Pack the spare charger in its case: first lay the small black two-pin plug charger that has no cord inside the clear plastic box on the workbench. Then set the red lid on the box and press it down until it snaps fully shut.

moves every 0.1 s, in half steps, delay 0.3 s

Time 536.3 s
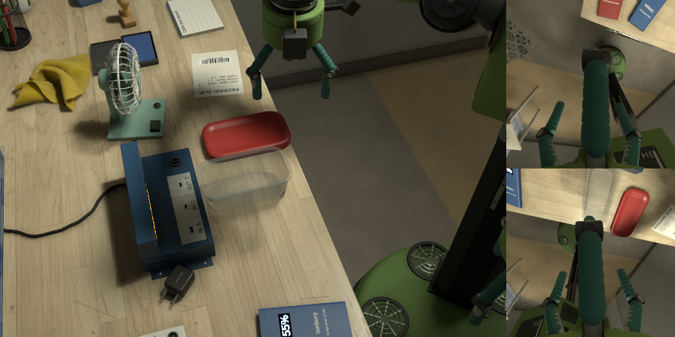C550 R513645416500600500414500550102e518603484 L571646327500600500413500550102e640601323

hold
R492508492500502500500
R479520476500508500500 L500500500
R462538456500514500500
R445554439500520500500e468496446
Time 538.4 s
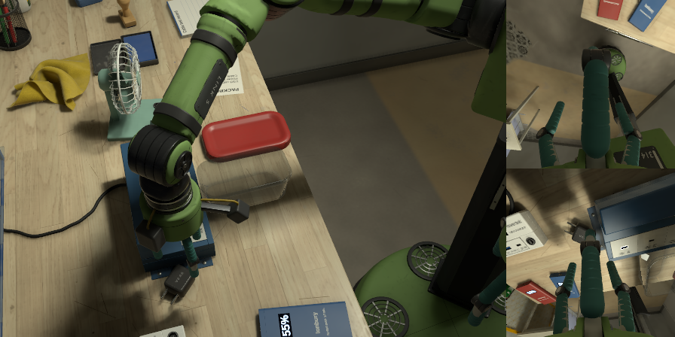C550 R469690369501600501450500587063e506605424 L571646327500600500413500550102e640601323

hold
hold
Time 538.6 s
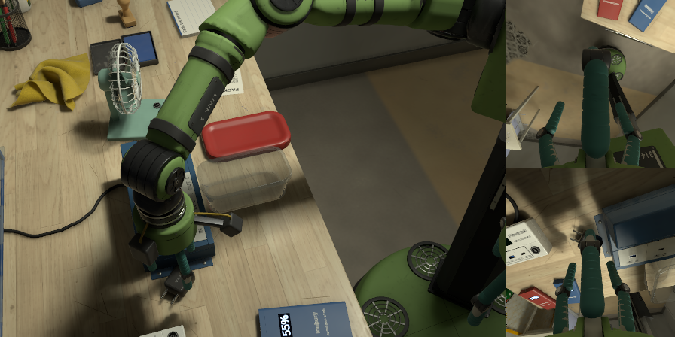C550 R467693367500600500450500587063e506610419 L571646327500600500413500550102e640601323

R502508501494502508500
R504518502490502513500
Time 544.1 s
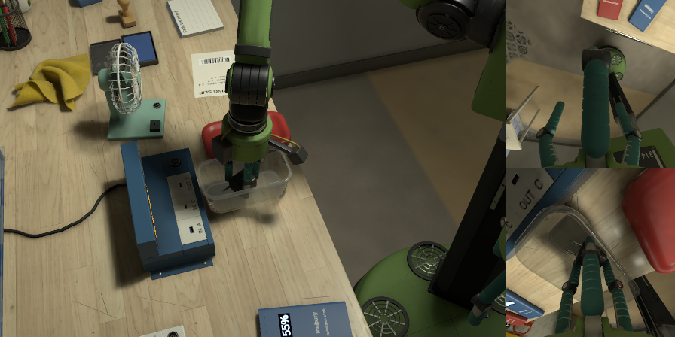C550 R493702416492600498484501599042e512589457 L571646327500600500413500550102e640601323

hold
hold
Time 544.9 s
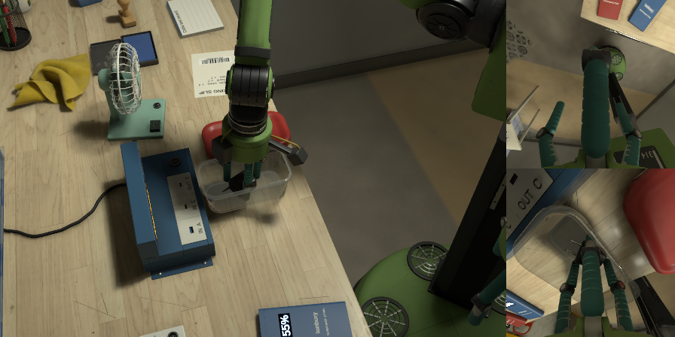C550 R493702416492600498484501599049e512590457 L571646327500600500413500550102e640601323

R500438500e503442503 L500440500e499444502
R500430500e505436504 L500432500e499438502
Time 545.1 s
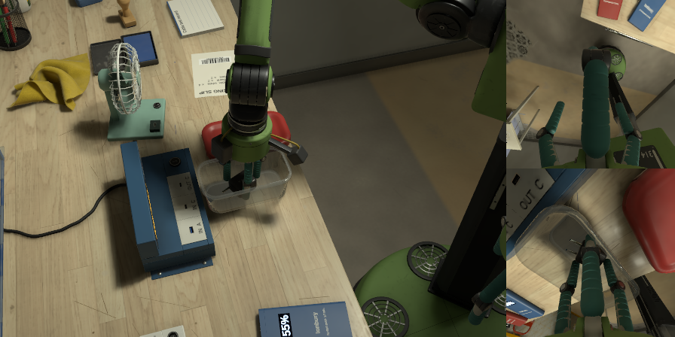C550 R493701416492600498484501599049e512589457 L571645327500600500413500550102e640601323

R500434500e503436503 L500434500e499438502
R502440501e500440500 L502440501e500440500
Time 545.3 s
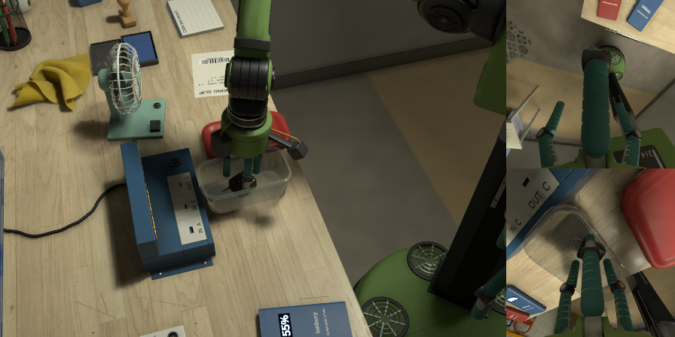C550 R493698416492600498484501599049e512586457 L571641327500600500413500550102e640598323

R500442500e500440500 L500442500e500442500
R500444500e500442500 L500444500e500442500
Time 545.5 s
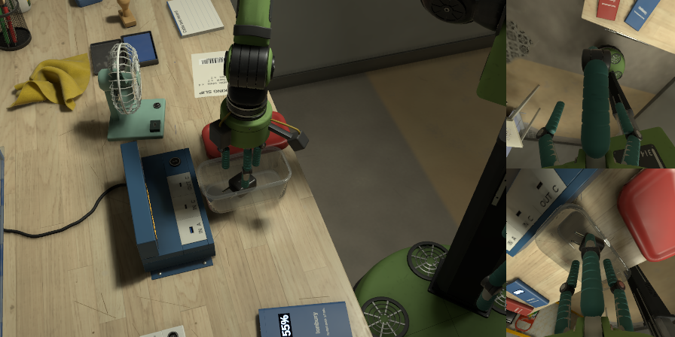C550 R493692416492600498484501599049e513581457 L571635327500600500413500550102e640593324

R500442500e500442500 L500442500e500444500
R500442500e500442500 L500442500e500442500
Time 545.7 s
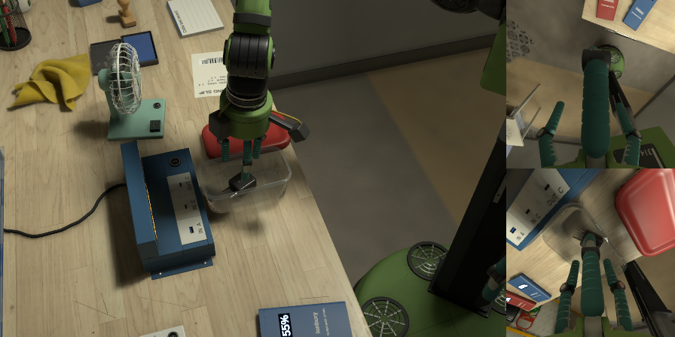C550 R493687416492600498484501599049e513576457 L571631328500600500413500550102e640588324

R500442500e500442500 L500440500e500442500
R500444500e500442500 L500444500e500442500
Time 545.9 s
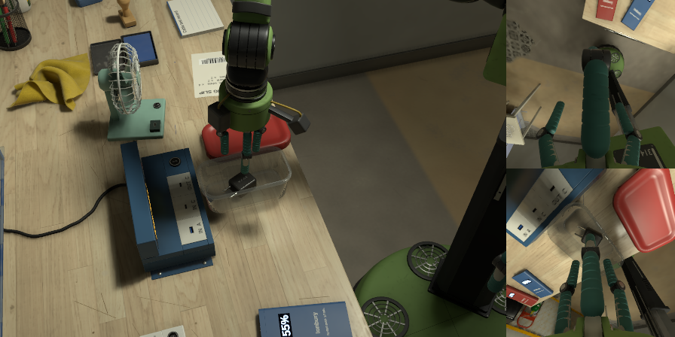C550 R493683416492600498484501599049e513571457 L571626327500600500413500550102e640583324

R500450500e497448497 L500452500e501446498
R500464500e493458495 L500464500e502456496
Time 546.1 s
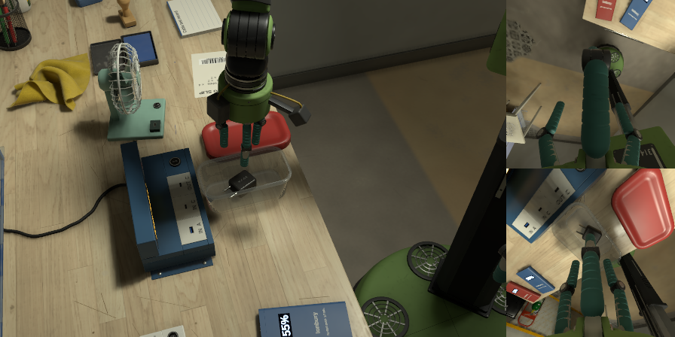C550 R493678416492600498484501599049e513567457 L571621327500600500413500550102e640579324

hold
hold
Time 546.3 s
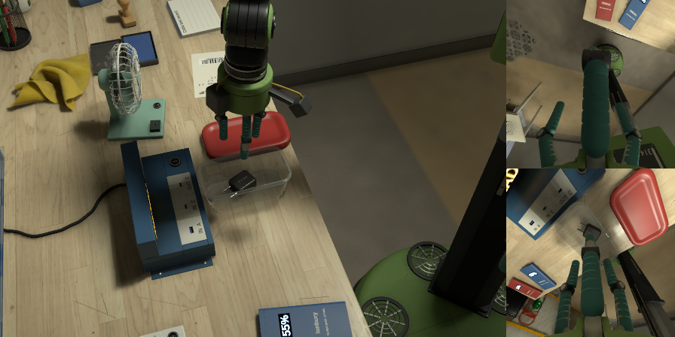C550 R493673416492600498484501599049e513562457 L571617327500600500413500550102e640574324

hold
hold
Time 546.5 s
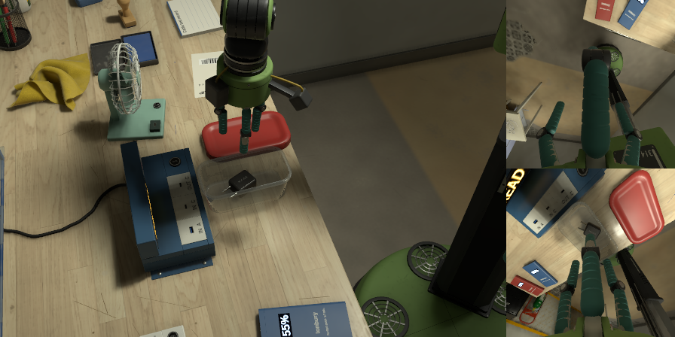C550 R493670416492600498484501599049e513558457 L571614328500600500413500550102e640570323

hold
hold
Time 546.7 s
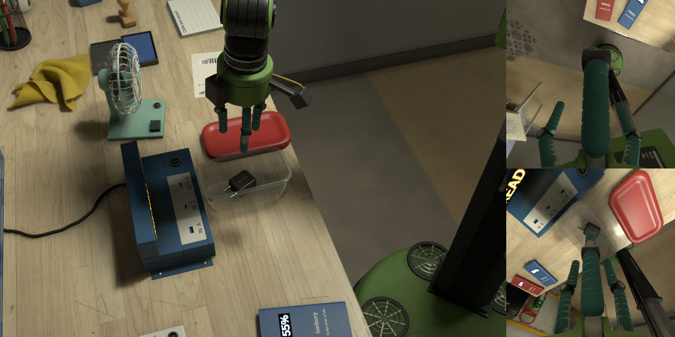C550 R493670416492600498484501599049e512557457 L571614327500600500413500550102e640569323

R509504515501504498500
R521510533502508496500 L500500500
R539520557503516493500
R555528581504522491507
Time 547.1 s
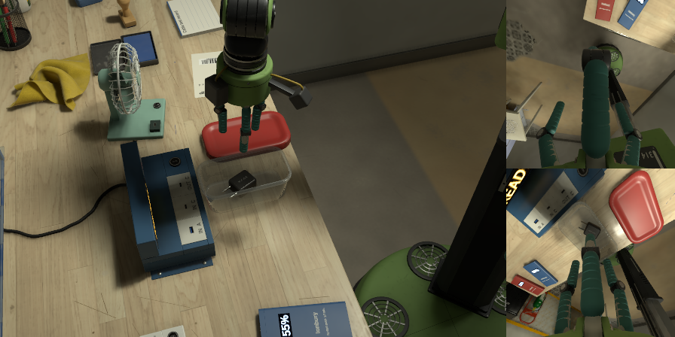C550 R493670416492600498484501599049e512557457 L571613327500600500413500550102e640569323

R566534597503528486500
R572534603503530486511e510492513
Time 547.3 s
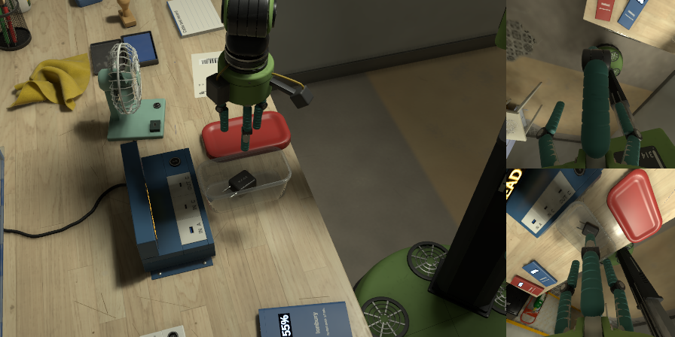C550 R494671418493600498485501599049e512557457 L571613327500600500413500550102e640569323

R573536606504530484500e506496511
R573538606506530485506
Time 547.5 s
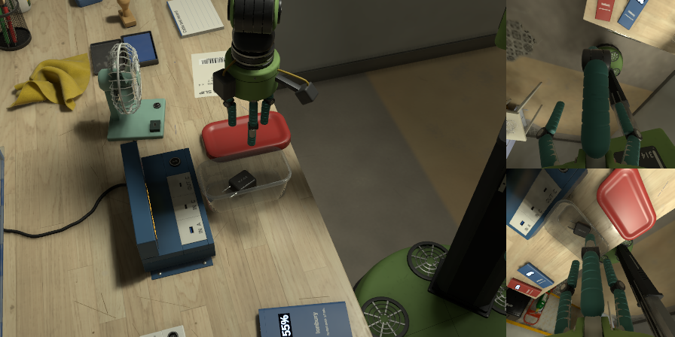C550 R498673423495600500490500600052e513556458 L571614327500600500413500550102e640569323

R570544603507530483500
R569554595506530485500
